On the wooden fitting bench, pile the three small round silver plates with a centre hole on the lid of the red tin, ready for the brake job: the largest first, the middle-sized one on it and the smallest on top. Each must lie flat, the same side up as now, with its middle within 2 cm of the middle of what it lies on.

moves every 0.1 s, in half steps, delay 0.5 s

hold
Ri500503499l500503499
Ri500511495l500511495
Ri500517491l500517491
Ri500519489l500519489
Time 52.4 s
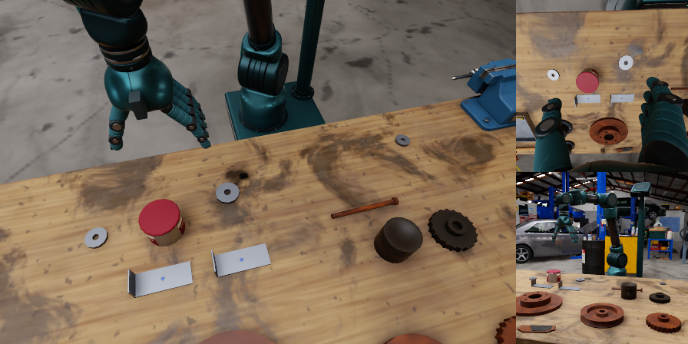C556 R457597336500600500598500522126t500424645i535574647m512574647r488574647l465574647

Ri500514491l500514491
Ri500512491l500512491
Ri500509493l500509493
hold
Ri500504497l500504497
R502504501t500504500m500496500r500496500
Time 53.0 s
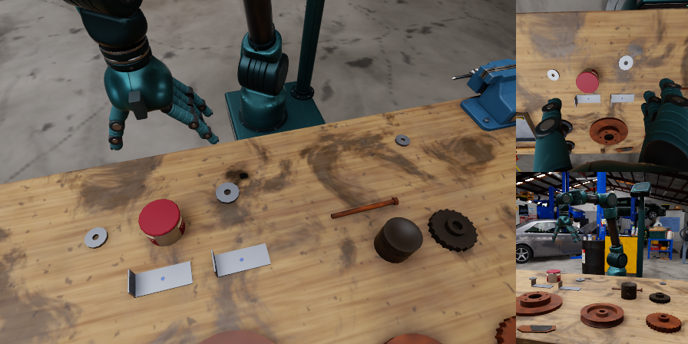C556 R457597336500600500598500522126t500424645i535593637m512574647r488574647l465593637

R504508502t500507500m500493500r500493500
R507516503t500510500m500490500r500490500
R513526504500502500500t500511500m500490500r500490500
R519540507t500510499m500490499r500490499
R524552509500504500500t500508499m500489499r500489499
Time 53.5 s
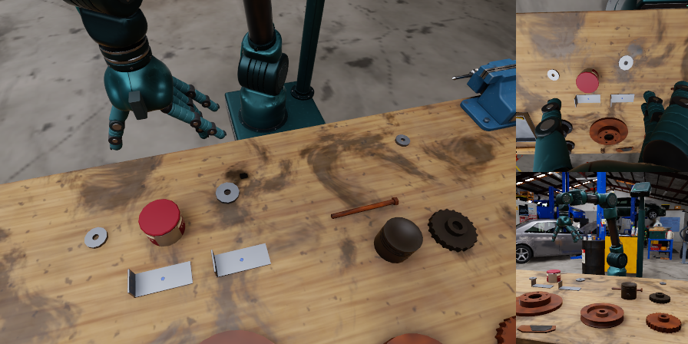C556 R457597336500600500598500522126t500425645i535603629m512573647r488573647l465603629

R528562511500504500500t500506500m500489500r500489500
R532568513500504500500t500506499m500495500r500495500
R532570513500506500500t500507499m500494500r500494500
R533570514500506500500t500508499m500495500r500495500
R533572514498506499500t500507500m500499500r500499500
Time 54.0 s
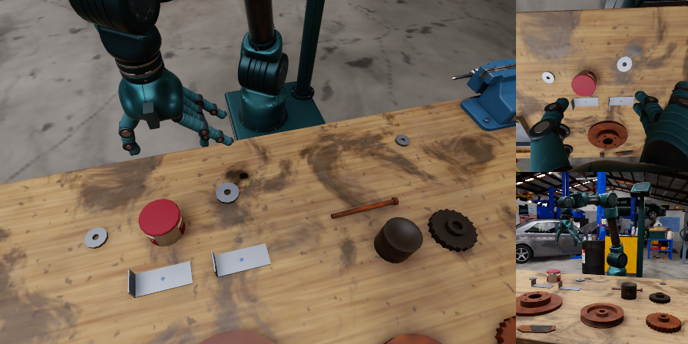C556 R461606338500600500598500520100t500438645i535603629m512557647r488557647l465603629

R532572513498506499500i500498501m500493500r500493500l500498501
R532572511501506498500t500499500i500499500m500499500r500499500l500499500
R532572511501506498500t500501500i500500499l500500499
R530570512t500502500i500502499m500499500r500499500l500502499
R528566511500504500500t500511500i500500501m500492500r500492500l500500501
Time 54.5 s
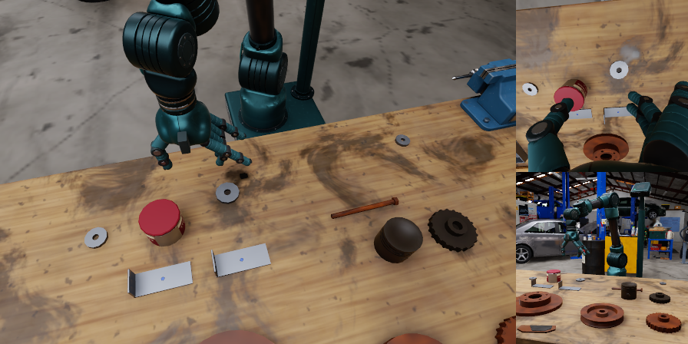C556 R470626341500600500599500515083t500447644i535603629m512548647r488548647l465603629

R524558509500504500500t500503500i500501500m500501500r500501500l500501500
R519544507t500502500
R513532506498502499500
R507520503
R504512502
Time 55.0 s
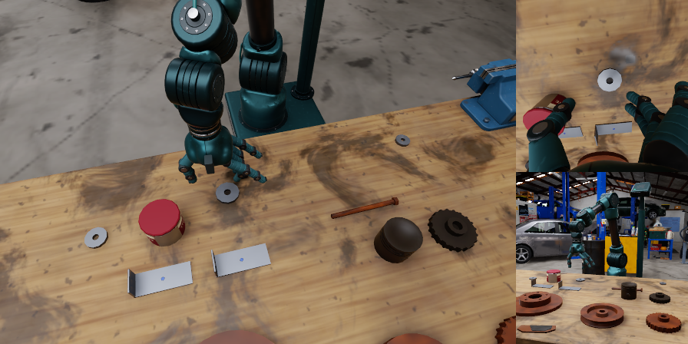C556 R477642344500600500599500511078t500449645i535603628m512544647r488544647l465603628

R502506501
hold
hold
R500504500m500499500r500499500
R502520501t500504499m500496499r500496499
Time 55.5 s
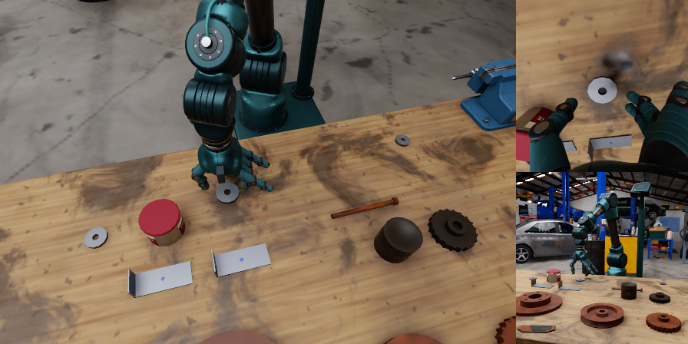C556 R480650345501600500600499509078t500451645i535602629m512547647r488547647l465602629

R502538501t500505497m500495497r500495497
R502544501m500495496r500495496
R502538501m500495493r500495493
R502526501t500504494m500495493r500495493
R500520500t500505493m500496493r500496493
R500518500t500506493m500496493r500496493
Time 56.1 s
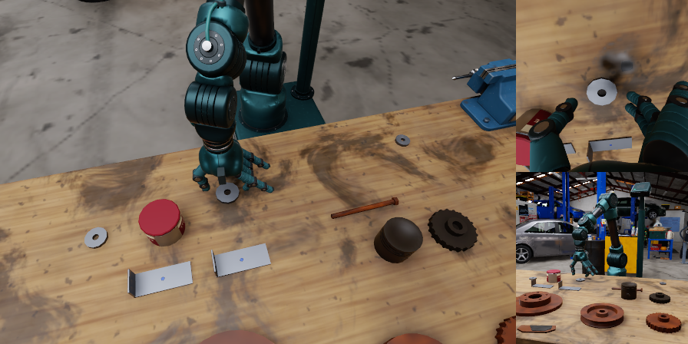C556 R481654346501600500600499509072t500453644i535602629m512543646r488543646l465602629

R502516501t500506494m500496493r500496493
R504514502m500495495r500495495
Rt500505496m500495497r500495497
Rm500495499r500495499
Rt500503504i500499500m500498500r500498500l500499500
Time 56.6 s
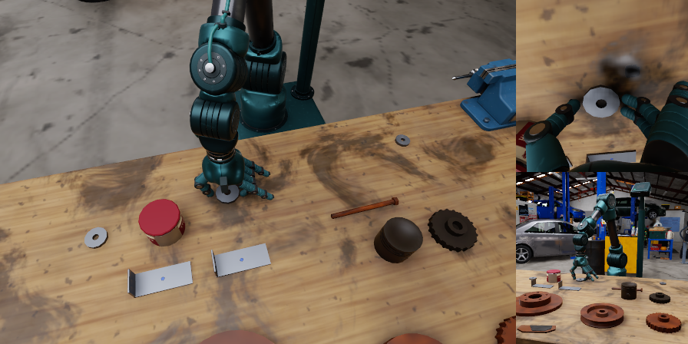C556 R480660345500600500600501509061t500456638i535602629m512536637r488536637l465602629

Rt500504504i500498501l500498501
Ri500498502l500498502
Rt500506499m500496499r500496499
Rt500507498i500501499l500501499
hold
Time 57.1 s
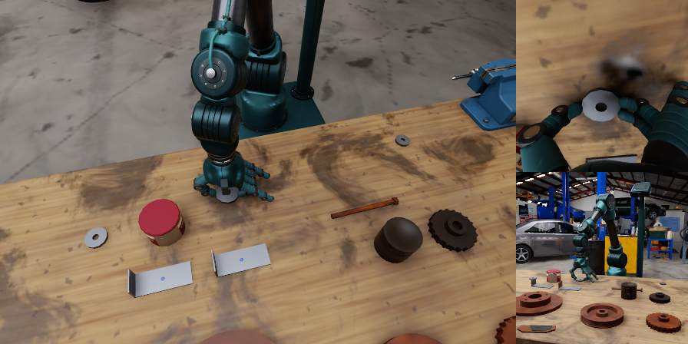C556 R481662346500600500600500509052t500461631i535602629m512531630r488531630l465602629

R500504500
R500498500i500499501l500499501
R500494500i500498502l500498502
R500492500
Ri500500499m500495499r500495499l500499500
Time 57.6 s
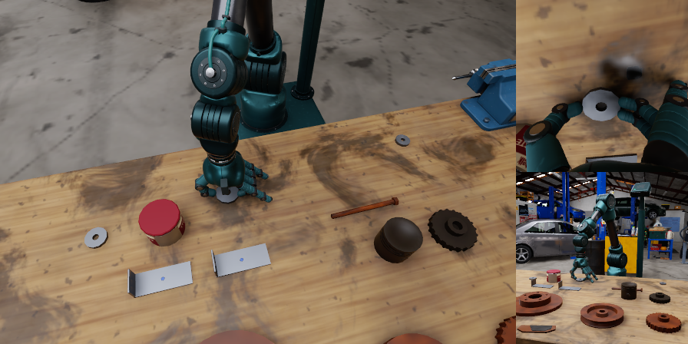C556 R481661346500600500600500509051t500462633i535599633m512531631r488531631l465599633

R500496500
R500494500i500501499r500495499
R500490500t500506498m500495498r500495498
R500482500
R498472499t500508497i500502498m500494498r500494498l500504497
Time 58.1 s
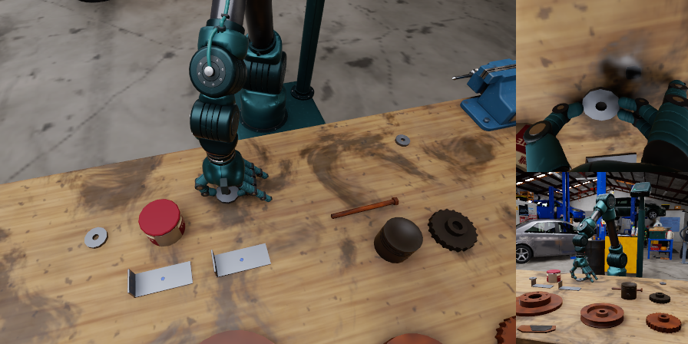C556 R481660346501600500600500509049t500464632i535597634m512530631r488531631l465597634

R495460496
R488448492t500509497i500501499m500493498r500493498l500503498
R480440486501500503500
R470434479t500510496m500492498r500492498
R457432469500500504500
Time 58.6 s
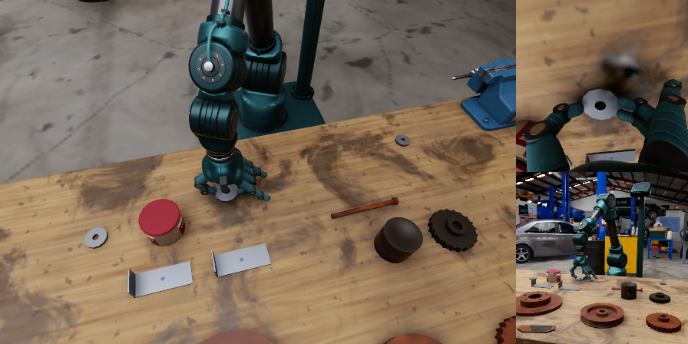C556 R481658346501600500600499509048t500463632i535595636m512530631r488530631l465593637

R442436459499500506500t500512495i500502498m500491497r500491497l500499501
R427450449499500506500
R415470442501500507500
R414488439499500506500t500514495i500503498m500490496r500490496l500498501
R417500442499500506500
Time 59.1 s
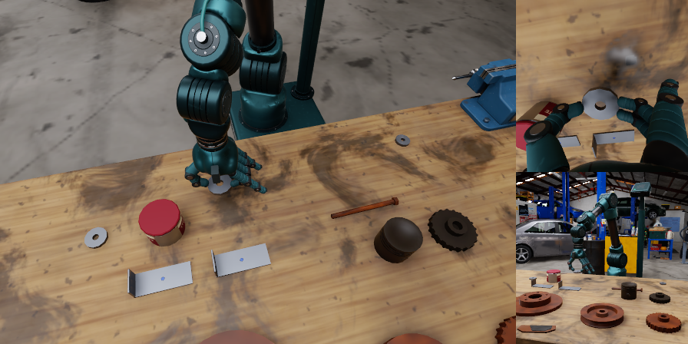C556 R476643342499600500600501509048t500463632i535592638m512530631r488530631l465596635

R431508454
R452514466t500515494i500501499m500489496r500488496l500501499
R470512479
R486508491t500517493i500499501m500488495l500503498
R497504496i500497502r500487495l500503498
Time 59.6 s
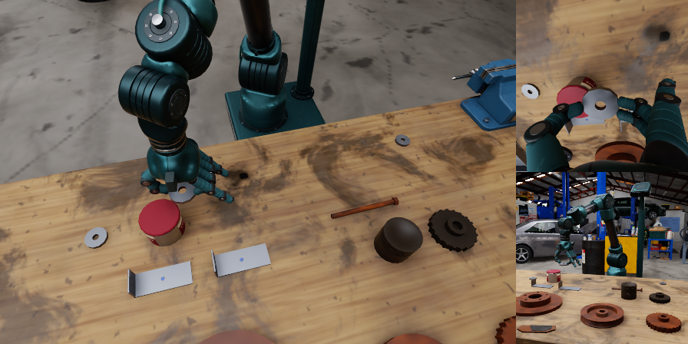C556 R456634328494600499599506509048t500463632i535591639m512530631r488530631l465593637

hold
Rt500518493m500487495r500486495l500501499
Ri500497502m500486495
Rt500519492i500497502
R500502500
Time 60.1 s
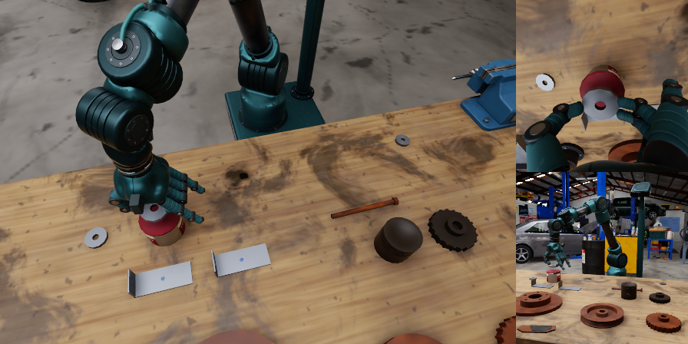C556 R446637322493600500599507509048t500463632i535592638m512529631r488530631l465589640

R499512502501500503500t500520491i500498501m500485494r500485494l500502498
R499522502503500504500
R500528500502500505500
R500528500502500505500i500497501
R500524500
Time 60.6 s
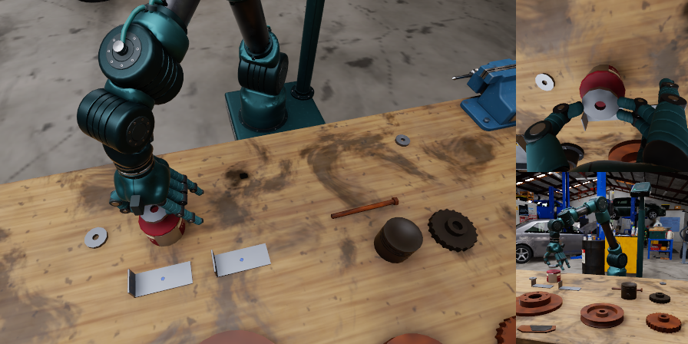C556 R446637322493600499599507509048t500463632i535588641m512529631r488529631l465587641

R500516500i500496502l500504497
R500510500i500495502
R500512500
hold
hold
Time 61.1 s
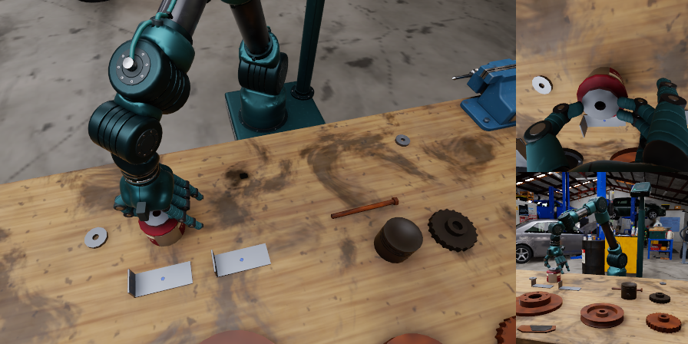C556 R446643322490599501599510509048t500463632i535584642m512529631r488529631l465584643

Rt500511496m500493498r500493498l500503498
R500510500t500501500i500501500m500500501r500500501l500501500
R500506500t500499501m500501500
R500500500r500501500
R500494500t500499503m500502500r500502500
R499484502t500498503i500501499m500502500r500503500
R497464501500502500500t500495507i500508495m500506507r500506507l500507496
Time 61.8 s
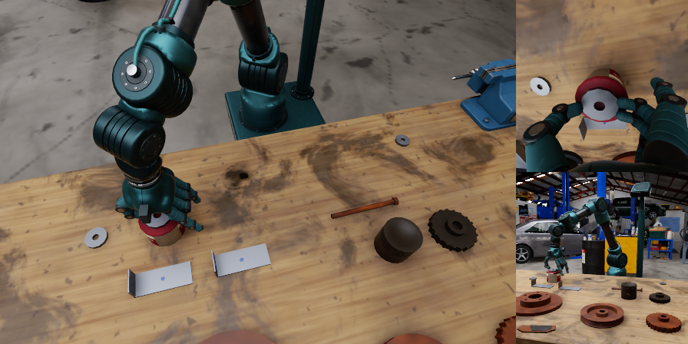C556 R446644322489599501599511509049t500462632i535579644m512529630r488529630l465583644

R492450498500506500500t500494509i500514492m500511512r500507510l500510493
R473454496501518498500t500494509i500517490m500507511r500509512
R452468495499528497500t500498505i500515490m500504507l500509494
R444484493497536496500t500498502i500509493m500503504r500504505l500510492
R445492494497538496500t500501499i500505495l500509493
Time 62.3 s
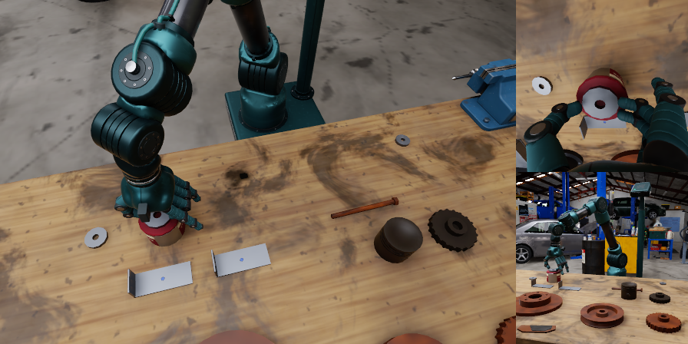C556 R446641322489599501599511509054t500459635i535581643m512532631r488532632l465585643

R448498493497536496500t500503498
R450500494496536498500i500504496
R452504493496536498500t500504498i500502498l500501499
R456508495499536497500t500502499
R458512495499536497500
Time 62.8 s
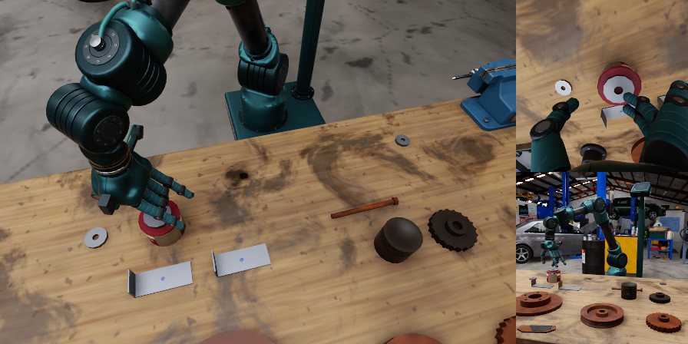C556 R434633321493600502598508481071t500453644i535599632m512542644r488542644l465601631

R458516495497538496500i500502498
R460522496496538498500i500505495
R461528494496536498500
R462532495497536496500
R462536495497536496500
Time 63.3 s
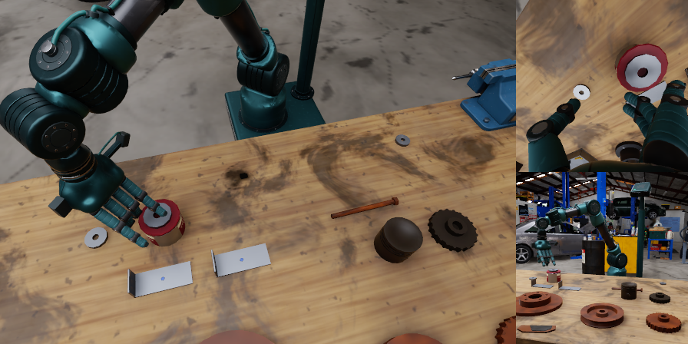C556 R424634319495600503588505454068t500456642i535597634m512543644r488542644l465602629

R462546495497536496500
R464550496496534498500
R468548498498524499500
R477536498498512499500
R486524498
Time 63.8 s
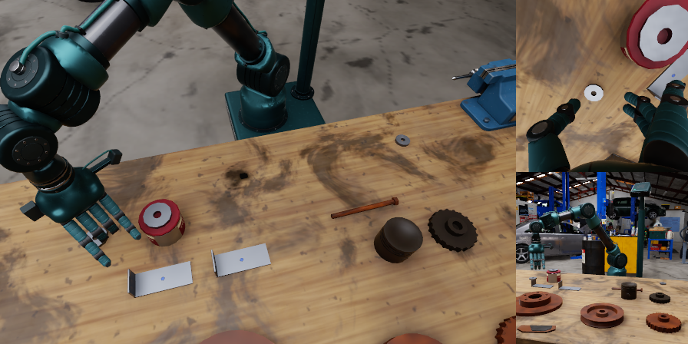C556 R413643318499600501566501425068t500456642i535598633m512543644r488542644l465603629

R494510499
hold
hold
hold
R500516500t500501498m500498498r500498498
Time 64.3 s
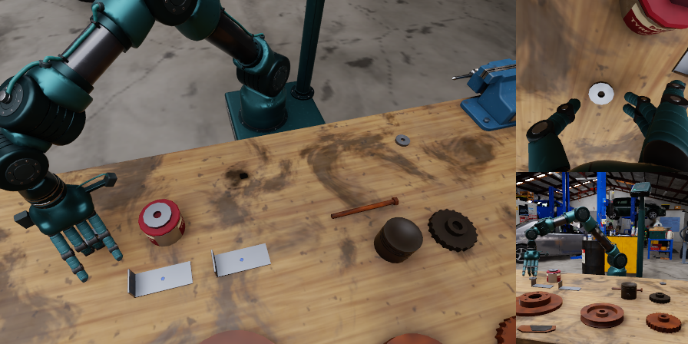C556 R406652317501600500554500416068t500456642i535598633m512543644r488542644l465603629

R500532500t500504493m500495493r500495493
R500538500t500505492m500495493
R500532500m500496493r500496493
R500526500t500503495m500496493r500496493
R500518500m500495494r500496494
R500510500t500501498m500495495r500496495
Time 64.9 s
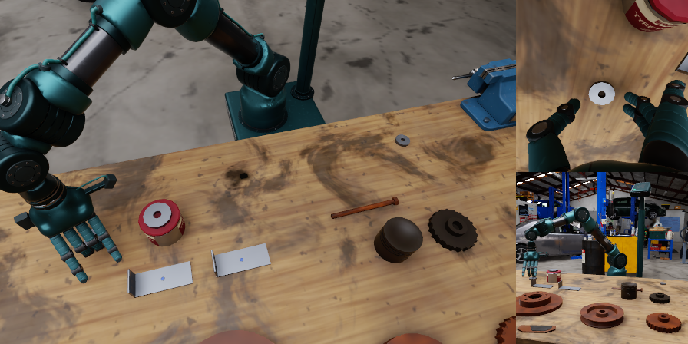C556 R406655317500600500554499416066t500457641i535598633m512541643r488541644l465603629

R500508500t500501498m500495498r500496498
Rt500502497m500496499r500496499
R500504500t500503497m500495499r500496499
Rt500504499m500495500r500494500
R500500500t500504500m500501500r500495500
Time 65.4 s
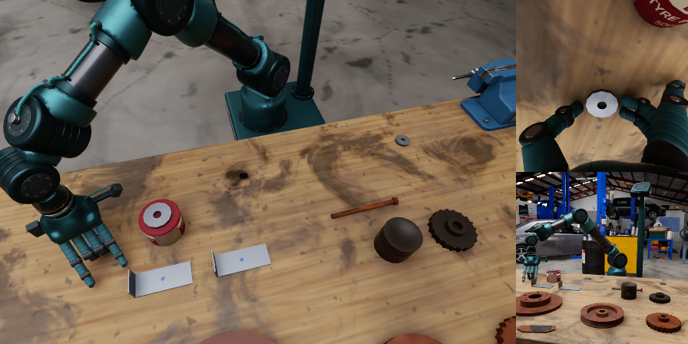C556 R406661317500600500554500416051t500463633i535598633m512533632r488533632l465603629

Rt500499502m500500501r500499500
Rt500505500i500503497m500495498r500496498l500498502
Rt500512497i500501500m500489496r500491496l500495505
Rt500517494i500497502m500486494r500487494l500494505
Rt500515494i500495504m500488495l500493505
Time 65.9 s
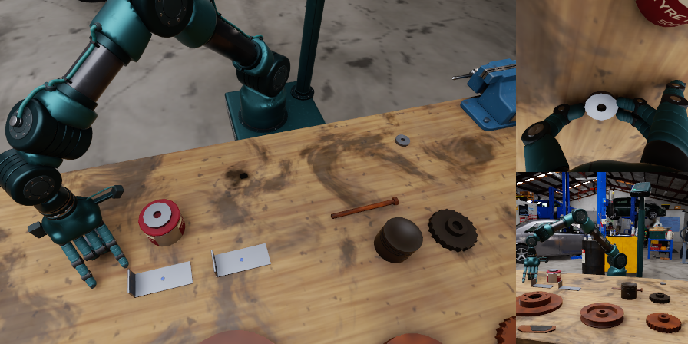C556 R406662317500600500554499416043t500466628i535598633m512527631r488527631l465603629

R500500500t500517493i500494505m500485495r500485495l500494505
R500498500i500493505l500493505
R500496500t500517492i500494504
R500496500m500485494l500493505
R500496500i500494504r500486494l500493504
R500496500
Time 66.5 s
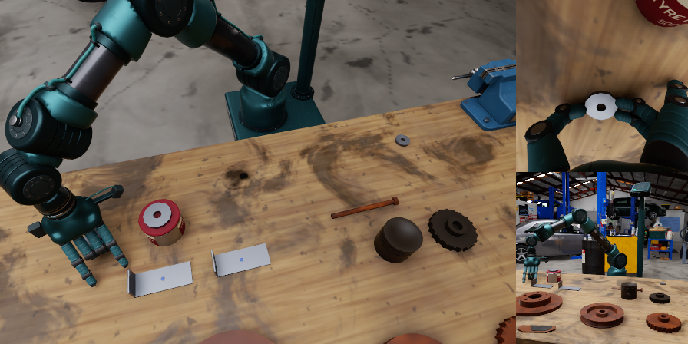C556 R406662317500600500554499416041t500468629i535596635m512527630r488526630l465596635

R500494500i500494503l500496502
R500490500i500497502l500495503
R502482501i500497501l500494503
R502472501i500496502
R506460501i500498501
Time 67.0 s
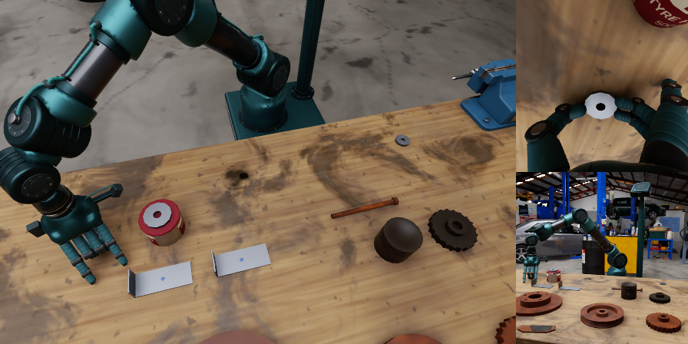C556 R406661317501600499554499416040t500467630i535589640m512526631r488526631l465589640

R513448502i500496502l500497501
R521438501502500501500t500518491l500497501
R530430503504500502500
R547426505504500502500
R564426506505500503500
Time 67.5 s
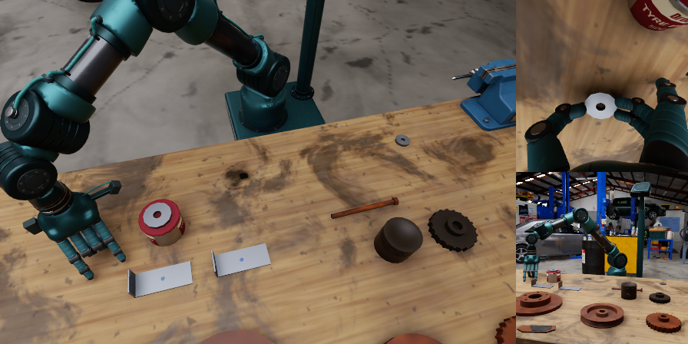C556 R406656317500600499554499416040t500467630i535583643m512526631r488526631l465581644

R583440507505500503500
R600460508505500503500
R603482512505500503500
R601496511505500503500i500498500
R584506509
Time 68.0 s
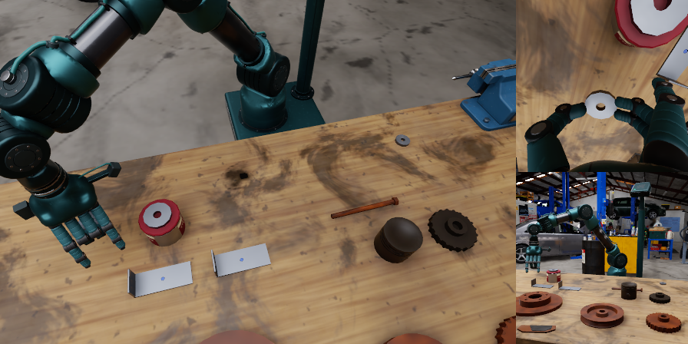C556 R415639318499600501554502416040t500467630i535580644m512526631r488526631l465578645

R561512507
R534512503
R517508501500500500500
hold
hold
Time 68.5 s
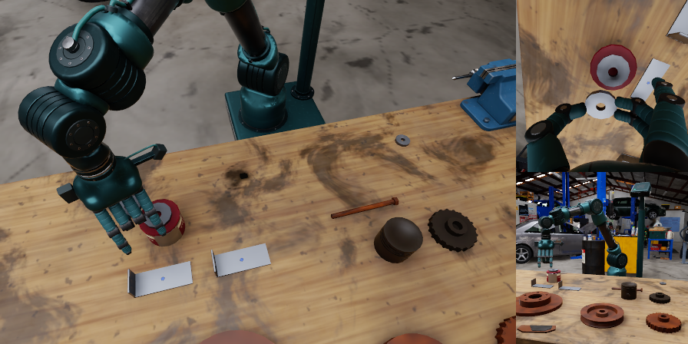C556 R440633321496600505554507416040t500467630i535579645m512526631r488526631l465578645

hold
R502512501500500496500
R504526502499500493500
R502532501
R502528501498500495500t500518490i500499501m500486495
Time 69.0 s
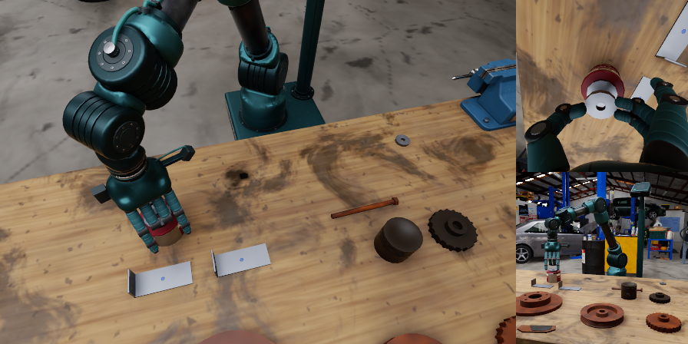C556 R446635321496600506554507416040t500467630i535578644m512526631r488526631l465578645

R502522501
R499516502
R500512500
hold
R500506500
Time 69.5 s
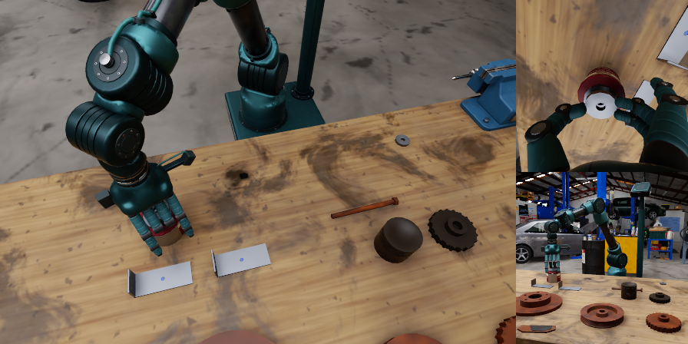C556 R447640322500600505554504416040t500468630i535578645m512526631r488526631l465578645

hold
hold
Rt500510496m500493498r500493498
R500504500t500501500m500499500r500499500
R500500500t500499501m500501500r500501500
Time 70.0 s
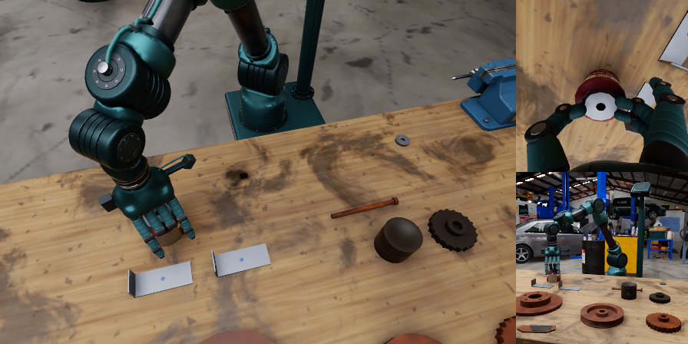C556 R447643322501600504554503416040t500468629i535577645m512526631r488526631l465578645

R500496500
R500488500t500499502m500502500r500501500
R502480501t500499503m500502500r500502500
R504464502t500494508i500511495m500508502r500508502l500510495
R511450505t500492509i500514492m500510506r500510506l500514492
R537454515t500495506i500517489l500514492
R569468526t500498501i500515489l500513491
R591482537t500500498l500510493
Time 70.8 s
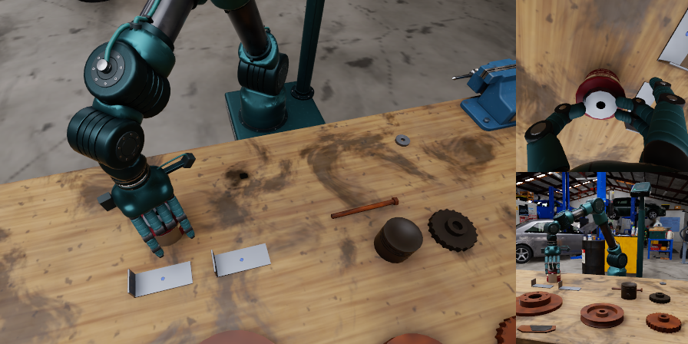C556 R447640322501600505554504416044t500466632i535577645m512528631r488527631l465578645

R602492542t500501497i500508494l500508494
R606498542500498500500t500502496l500506496
R608500543t500501497i500503498l500504497
R606500542
R606500542499496497500t500500499l500501499
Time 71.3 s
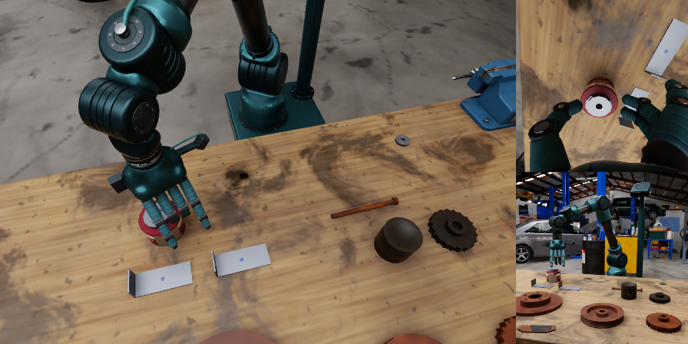C556 R459631327500600505554504416059t500460638i535598633m512538637r488537637l465596634

R606500542
R607500545499496497500
R608500543498496499500
R606498542
R606498542501496498500
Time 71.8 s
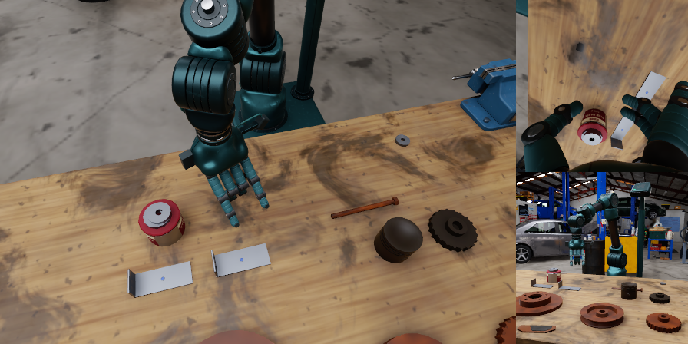C556 R487631338500600504556503417058t500461635i535603629m512538637r488537637l465602629

R605500544501496498500
R605500541498496499500
R606500542498496499500
R606500542499494497500
R606500542
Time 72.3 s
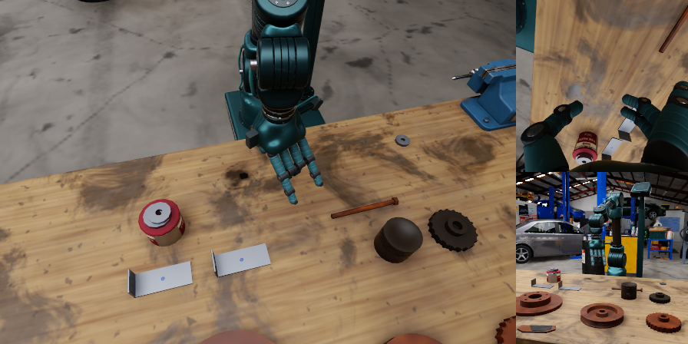C556 R514631349500600503559503419058t500461635i535603629m512538637r488537637l465603629

R608500543499496497500
R606500542499496497500
R606500542499496497500
R605500541500496500500
R606500542500496500500
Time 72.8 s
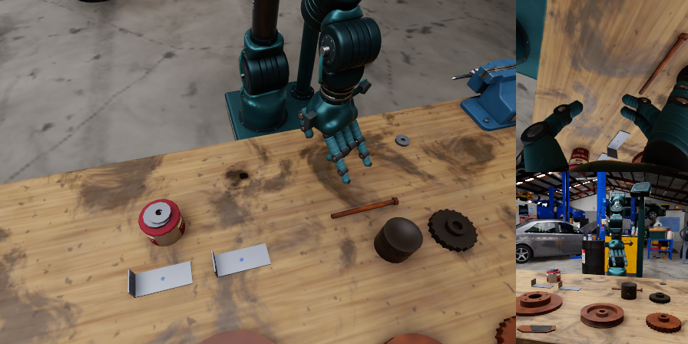C556 R542631360500600502562502421058t500461635i535603629m512538637r488537637l465603629

R608502543499496497500
R606510542499496497500
R603520540
R595538537501498498500
R587556535501496498500
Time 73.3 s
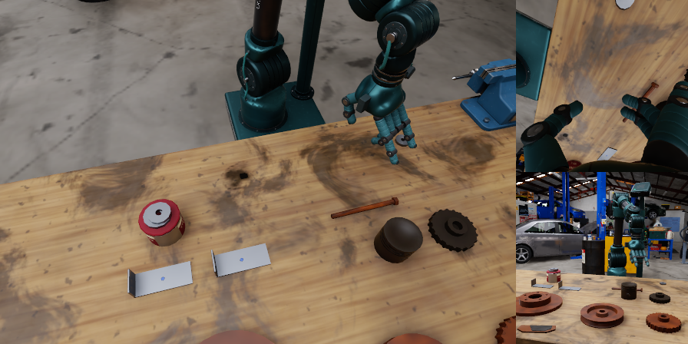C556 R569631371499600500564501424058t500461635i535603629m512538637r488537637l465603629

R575572529
R560576522
R541564515
R526546510
R513526506
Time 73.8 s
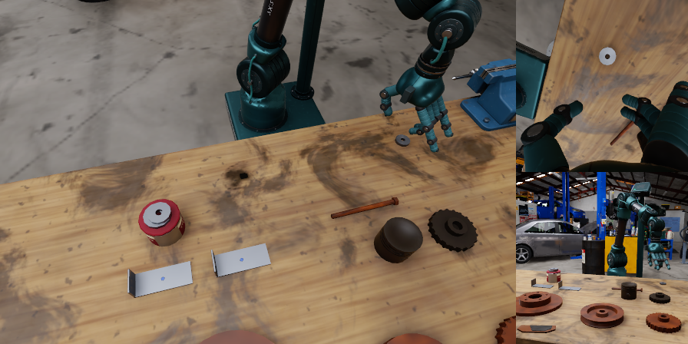C556 R597640382499600500567500426058t500461635i535603629m512538637r488537637l465603629

R505512503
hold
hold
hold
R499518502498500499500t500503495m500496495r500496495
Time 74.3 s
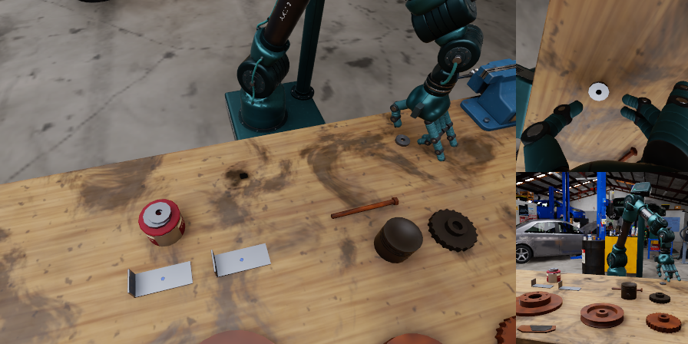C556 R605653385500600500567500426058t500461635i535603629m512538637r488537637l465603629

R497534505t500504494m500494494r500495494
R495538506t500504494m500495494r500495494
R496532505t500503496m500495497r500495497
R498524504m500496499r500496499
R499516502m500496500r500495500
R500510500t500502501m500495500r500495500
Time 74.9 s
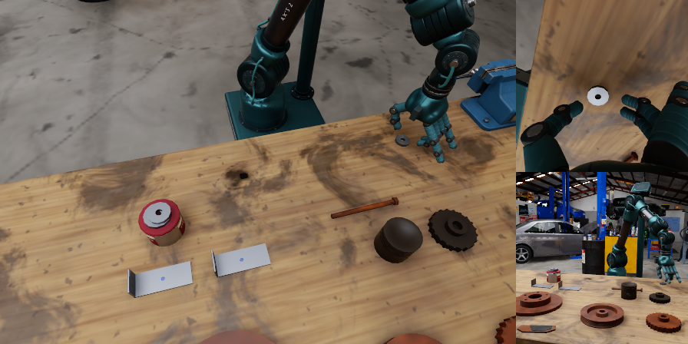C556 R605656386500600499567499426052t500463632i535603629m512534634r488533633l465603629

R500506500t500503502m500495500r500495500
Rt500505501m500495500r500495500
Rt500507501m500495500r500495500
Rm500495500r500495500
Rm500495500r500495500
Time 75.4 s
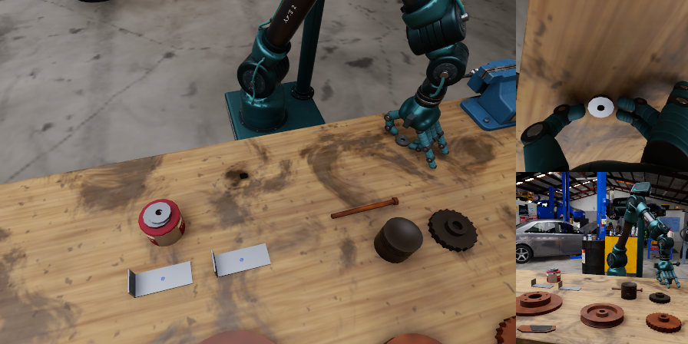C556 R604662386501600499567499426042t500467627i535603629m512528631r488527630l465603629

Rt500499500m500495500r500501500
R500502500t500500499m500499500r500499500
Rt500506497i500499501m500496498r500495498l500497502
Rt500512494i500496504m500492495r500489495l500494505
Rt500513494i500492506m500491495r500489495l500494505
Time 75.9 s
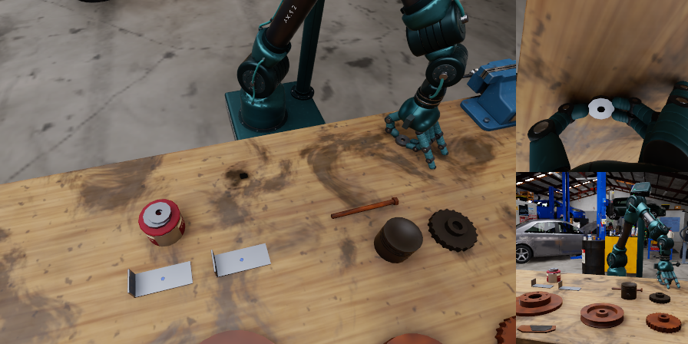C556 R605662386501600499567499426031t500472629i535603629m512520631r488521631l465603629

R500500500t500512495i500492506r500491496l500494505
R500498500t500513495i500494505m500490496r500489496l500494505
R500496500t500514494i500493505m500489495r500488495l500493505
R499496502l500493505
R499496502t500515493i500493505l500493504
